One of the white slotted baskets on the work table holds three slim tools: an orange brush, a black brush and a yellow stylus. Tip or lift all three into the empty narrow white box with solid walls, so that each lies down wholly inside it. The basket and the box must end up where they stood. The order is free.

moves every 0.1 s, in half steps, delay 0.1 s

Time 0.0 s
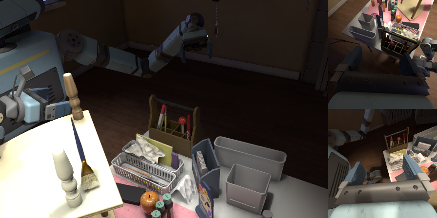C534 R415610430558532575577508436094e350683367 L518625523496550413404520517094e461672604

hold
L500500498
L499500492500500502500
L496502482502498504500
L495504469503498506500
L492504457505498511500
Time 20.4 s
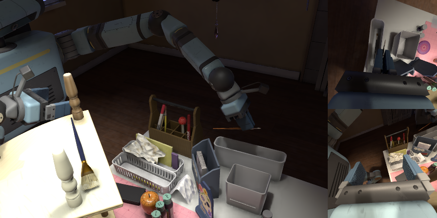C534 R415610430558532575577508436094e350683367 L557654447547585475454500411005e486596544

L542580502498500496500e503546472
L518600498498500496500
L506602499498500496500
L500592498
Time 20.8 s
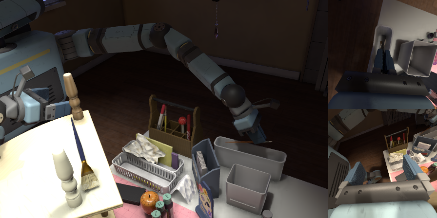C534 R415610430558532575577508436094e350683367 L566672447550583475455500411005e487606538

L498578498498500498500
L498556498
L500534502500500500510
L500514502500500500508
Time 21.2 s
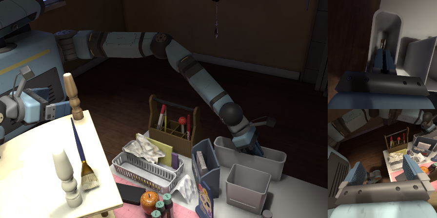C534 R415610430558532575577508436094e350683367 L566687447551582474455500411005e487616535

hold
hold
hold
hold
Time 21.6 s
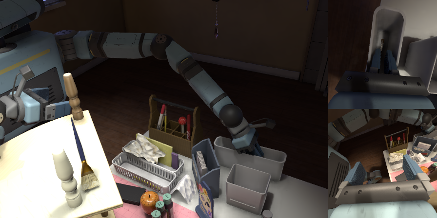C534 R415610430558532575577508436094e350683367 L566688447551582474455500411013e487617535

L500482500
L500460500
L500428500
L496406500500500502500
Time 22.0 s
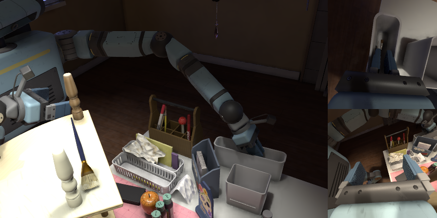C534 R415610430558532575577508436094e350683367 L565682447551582474455500411013e487614536

L484398499
L468404497e496434524
L440430496502502500500
L412458496502504500500
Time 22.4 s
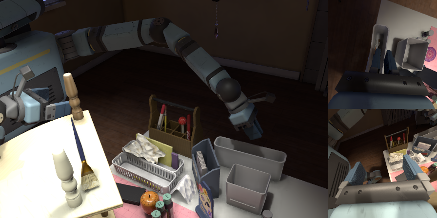C534 R415610430558532575577508436094e350683367 L560661447551582474454500411013e486602541

L398484495500506500500
L394498494
L392506494500504502500
L392506494500506500500e494472518
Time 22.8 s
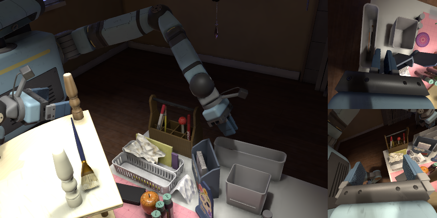C534 R415610430558532575577508437094e350683367 L538658446550582472452500413013e485592549

L392506494500506500500e493472509
L392506494500504500500e494478503
L392512494500504502500e494484499
L392514494500504502500e495486491
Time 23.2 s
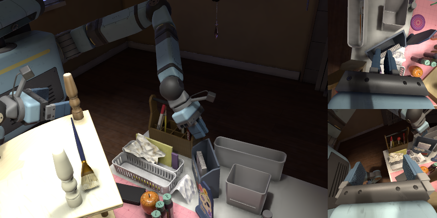C534 R415610430558532575577508437094e350683367 L514659445549582470448500414013e484586552

L392518494500504500500e497494486
L394524492500504500500e498498478
L396534492e499502470
L400538495e498506462
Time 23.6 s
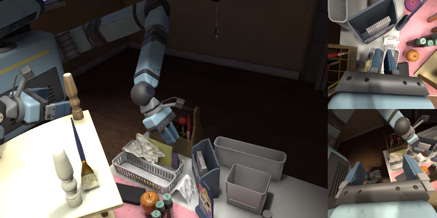C534 R415610430558532575577508436094e350683367 L491663444549582469446500416013e483584549

L402542495500502500500e498512456
L408542496e498516454
L430534496e498514460
L454524496
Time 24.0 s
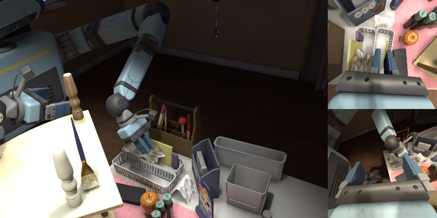C534 R415610430558532575577508436094e350683367 L470672443548582468445500416013e483586540

L478512498
hold
hold
L513510493503500506504
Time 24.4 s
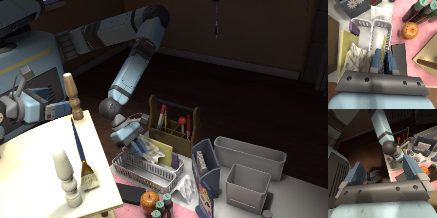C534 R415610430558532575577508436094e350683367 L466674442548582468445500416013e482588536

L530522483505500512500
L551538471508500521500
L566550462512502527500e505536484
L558564463513502529500
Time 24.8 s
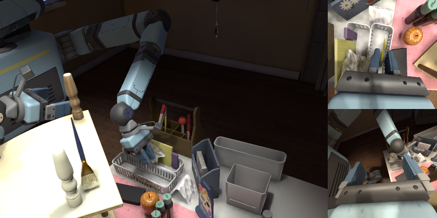C534 R415610430558532575577508436094e350683366 L474680438538588473445498416017e483592535

L541572470512502527500
L522574482508502523500
L507568491505500516500
L498548496501500508500
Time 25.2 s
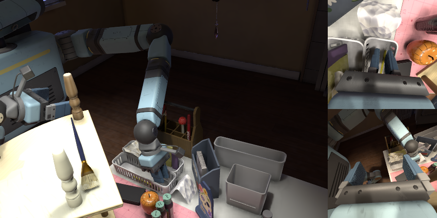C534 R415610430558532575577508436094e350683366 L482694432521596480445495417017e484604530

L500528500
L507512511
L512504521
L510494519
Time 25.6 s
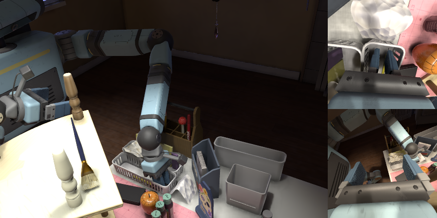C534 R415610430558532575577508436094e350683367 L482701433518596480445493417017e485610529

L503486506e501484510
L491488487e495488486
L484498476
L490514483
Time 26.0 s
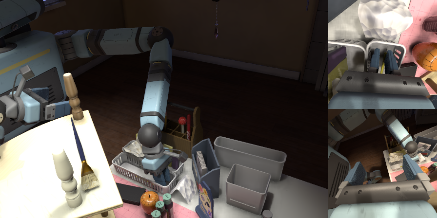C534 R415610430558532575577508436094e350683367 L482699433518596480445493417017e485608531

L497522494
L500516500
L500506500
hold
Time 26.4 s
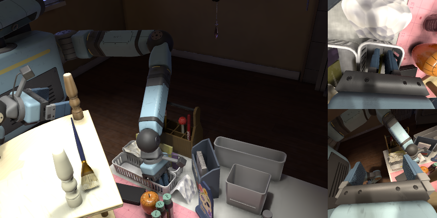C534 R415610430558532575577508436094e350683367 L481702431518596480445493417017e484610528

L500502500500500500483
hold
hold
hold
hold
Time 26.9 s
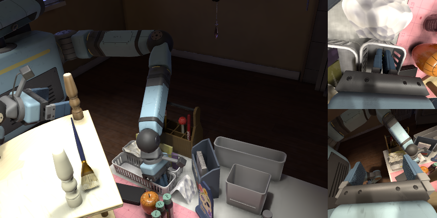C534 R415610430558532575577508436094e350683366 L481702431518596480445493417007e484610528

hold
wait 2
L502484502
L502464502500500498500
L506436505499500490500
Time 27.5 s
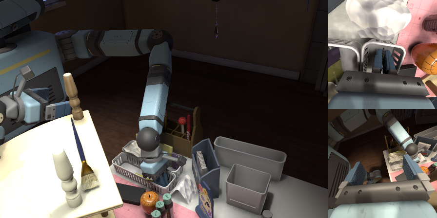C534 R415610430558532575577508436094e350683367 L482700432518596480445493417006e484610528

L507418507498500480500e495436512
L507428507500500482500e493440509
L504454504501498488500
L504480502501498494500
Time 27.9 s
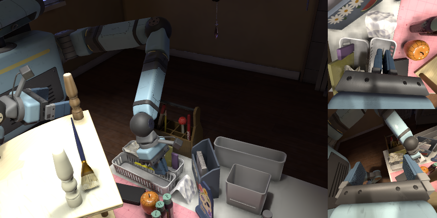C534 R415610430558532575577508436094e350683367 L483685433529593480445499417006e484598531

L502494500
hold
hold
L506482501498500498500
L512462501497500494500
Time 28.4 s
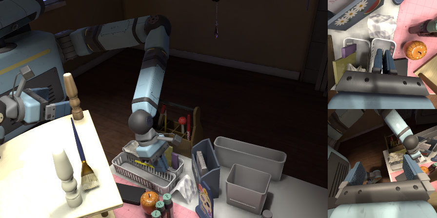C534 R415610430558532575577508436094e350683367 L483684433531593480445500416006e483596531

L522432502495500491500
L532412503493500489500e493452528
L548406504493500489500e493450535
L562414508495498489500
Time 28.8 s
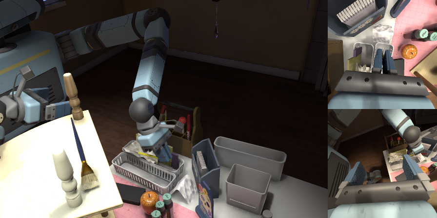C534 R415610430558532575577508436094e350683367 L488670433537590476445500416006e483589536

L579434511495498491500
L593456515495496493500
L603476516496496496500
L605490516498496498500e507514513
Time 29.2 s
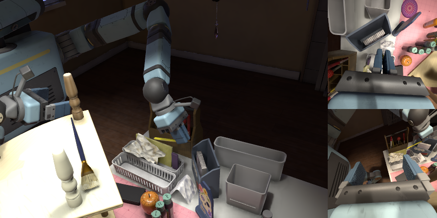C534 R415610430558532575577508436094e350683366 L504655436543586473447500415006e483584543

L605496516498496498500e505514507
L607498518498496496500
L607498518500494498500
L607498518500494498500
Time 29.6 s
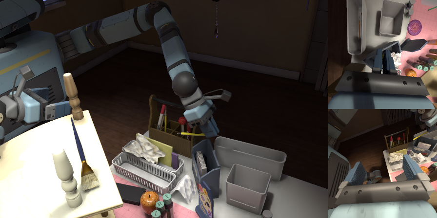C534 R415610430558532575577508436094e350683367 L528653439545585473449500414006e484588545

L605498516498496496500
L605498516498496496500
L605504516498496498500
L599516515498496498500
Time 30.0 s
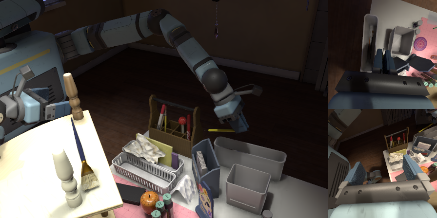C534 R415610430558532575577508436094e350683366 L551653443547585475452500412006e485595542

L573550511498496496500
L544582506
L518600500498498496500
L506604499498500496500e499546484
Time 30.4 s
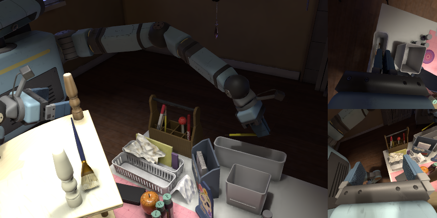C534 R415610430558532575577508436094e350683366 L568663445549584475455500411006e486606536

L498594498498500496500
L498578500
L498558500
L500536500500500500510
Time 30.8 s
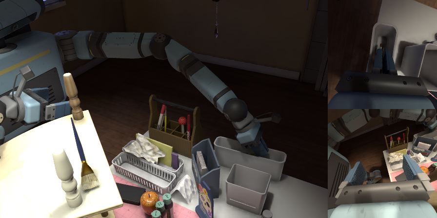C534 R415610430558532575577508436094e350683366 L569683445551582475455500411006e486616532

L500514500498500500506
hold
L498500500500500500500
hold
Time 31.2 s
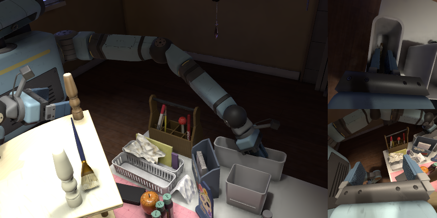C534 R415610430558532575577508436094e350683366 L569688445551582474455500411012e486619532

hold
hold
L500482500
L500458500
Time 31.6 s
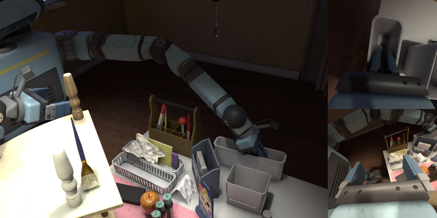C534 R415610430558532575577508436094e350683366 L568688445551582474455500411012e486619532

L500426500502500502500
L496404502
L490396503
L477396506500500502525
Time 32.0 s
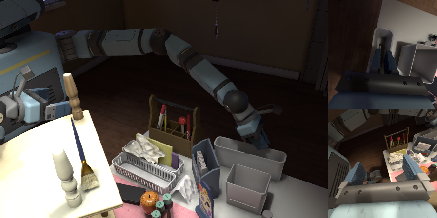C534 R415610430558532575577508436094e350683366 L568674445551583475455500411012e486611535

L459404512
L442414519502500502540
L428428523502500502540e493430560
L421442525500500502540
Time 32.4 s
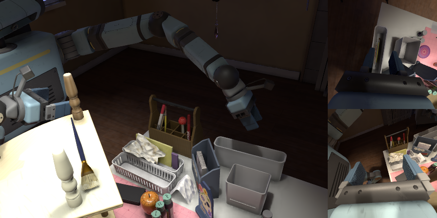C534 R415610430558532575577508437094e350683366 L558650449550583475455500411048e486597544

L436460520502500502538
L457476514
L479490506
hold
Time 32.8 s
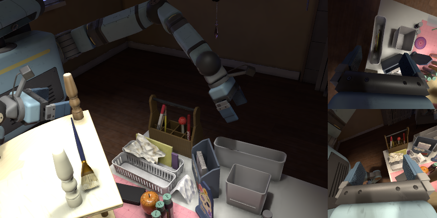C534 R415610430558532575577508437094e350683367 L545642453549584476455501411094e484587554

L500500500
hold
hold
hold
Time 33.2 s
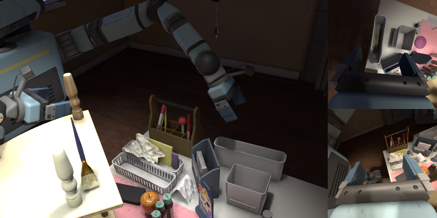C534 R415610430558532575577508436094e350683367 L545642453549584476455500411094e484586555

hold
hold
hold
hold
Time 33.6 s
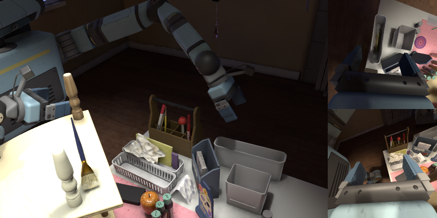C534 R415610430558532575577508436094e350683367 L545642453549584476455500411094e484586555

done
